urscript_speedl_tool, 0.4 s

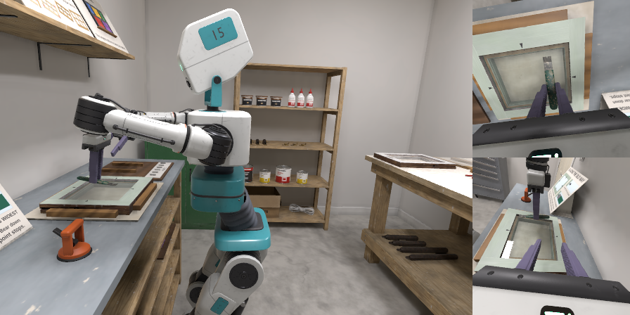R -551 252 1192, -17 52 -84, -98 -14 11, 53. L -501 310 983, -12 99 0, 5 1 -100, 22. Base. Camera 412, 1 21 98, 100 -4 0

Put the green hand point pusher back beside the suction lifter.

speedl(in_tool([0.018, -0.033, -0.088, -0.21, -0.40, 0.43]), a=5) # right
rq_move(115) # right
speedl(in_tool([0.086, 0.244, -0.014, 0.00, 0.17, 0.00]), a=5) # left
rq_move(255) # left
set_base([0.000, 0.000, 0.000])
